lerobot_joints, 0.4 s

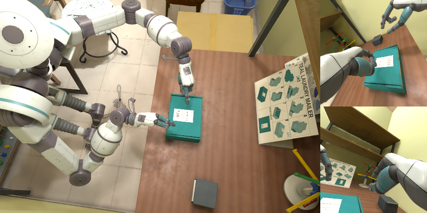R joints 49 25 -31 133 -37 -67 62, 726 -129 979, 85 0 -53, 50 -27 82, 10, tips 21 36 154, 23 80 155, 9 54 93. L joints 106 47 -70 97 94 -55 -19, 792 102 924, 6 -13 -99, -45 88 -15, 0, tips 44 -96 117, 41 -136 150, 8 -50 80. Torso joints 353. Base. Camera 750 -447 1881, -8 41 -91, 99 12 -3
{"right_j1.pos": 49.3, "right_j2.pos": 24.5, "right_j3.pos": -30.9, "right_j4.pos": 133.4, "right_j5.pos": -36.7, "right_j6.pos": -66.6, "right_j7.pos": 62.2, "right_grip.pos": 8, "right_thumb_x.pos": 20.8, "right_thumb_y.pos": 36.4, "right_thumb_z.pos": 153.7, "right_index_x.pos": 23.1, "right_index_y.pos": 79.6, "right_index_z.pos": 155.1, "right_middle_x.pos": 8.9, "right_middle_y.pos": 54.2, "right_middle_z.pos": 92.7, "left_j1.pos": 106.1, "left_j2.pos": 47.5, "left_j3.pos": -70.4, "left_j4.pos": 97.5, "left_j5.pos": 93.9, "left_j6.pos": -55.0, "left_j7.pos": -19.1, "left_grip.pos": 0, "left_thumb_x.pos": 44.0, "left_thumb_y.pos": -96.1, "left_thumb_z.pos": 116.7, "left_index_x.pos": 40.5, "left_index_y.pos": -135.6, "left_index_z.pos": 149.8, "left_middle_x.pos": 7.8, "left_middle_y.pos": -49.8, "left_middle_z.pos": 80.5, "t1.pos": 352.5, "forward.pos": 0.0, "left.pos": 0.0, "turn_left.pos": 0.0}

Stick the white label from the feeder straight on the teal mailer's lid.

{"right_j1.pos": 49.2, "right_j2.pos": 24.6, "right_j3.pos": -30.8, "right_j4.pos": 133.8, "right_j5.pos": -36.8, "right_j6.pos": -66.7, "right_j7.pos": 62.1, "right_grip.pos": 8, "right_thumb_x.pos": 20.9, "right_thumb_y.pos": 36.0, "right_thumb_z.pos": 153.5, "right_index_x.pos": 23.4, "right_index_y.pos": 79.5, "right_index_z.pos": 154.9, "right_middle_x.pos": 8.9, "right_middle_y.pos": 54.1, "right_middle_z.pos": 92.3, "left_j1.pos": 106.1, "left_j2.pos": 47.6, "left_j3.pos": -70.4, "left_j4.pos": 97.7, "left_j5.pos": 93.8, "left_j6.pos": -55.0, "left_j7.pos": -19.0, "left_grip.pos": 0, "left_thumb_x.pos": 43.9, "left_thumb_y.pos": -96.1, "left_thumb_z.pos": 116.6, "left_index_x.pos": 40.9, "left_index_y.pos": -135.4, "left_index_z.pos": 150.2, "left_middle_x.pos": 7.8, "left_middle_y.pos": -49.8, "left_middle_z.pos": 80.4, "t1.pos": 352.6, "forward.pos": 0.1, "left.pos": -0.1, "turn_left.pos": 0.0}
